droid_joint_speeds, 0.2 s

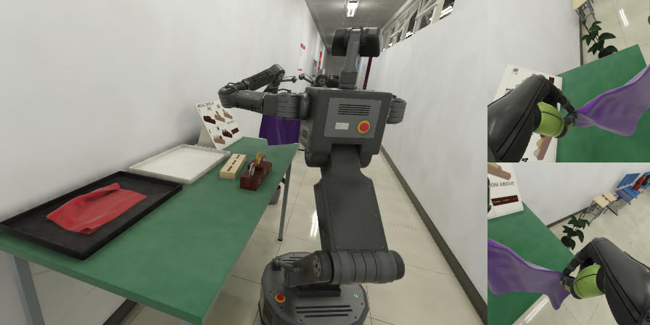R joints 89 19 -67 105 58 -96 82, 490 21 1042, 0 22 -98, 100 0 0, 0, tips 15 40 124, 16 55 125, 6 44 67, -10 42 59, -22 41 54. L joints 89 48 -64 114 65 -98 57, 490 197 1044, 0 4 -100, -100 0 0, 0, tips 16 -40 123, 16 -55 124, 7 -45 62, -11 -43 56, -22 -42 51. Torso joints 358. Base. Camera -980 490 1235, 94 -10 -33, -9 -99 6

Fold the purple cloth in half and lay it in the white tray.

[0.00, 0.02, 0.02, 0.01, 0.01, 0.02, -0.03, 1.00, 0.000, 0.000, 0.000, 0.000, 0.000, 0.000, 0.000, 0.000, 0.000, 0.000, 0.000, 0.000, 0.000, 0.000, 0.000, 0.03, -0.03, 0.00, -0.01, 0.01, -0.05, 0.02, 1.00, 0.000, 0.000, 0.000, 0.000, 0.000, 0.000, 0.000, 0.000, 0.000, 0.000, 0.000, 0.000, 0.000, 0.000, 0.000, 0.000, 0.000, 0.000, 0.00]
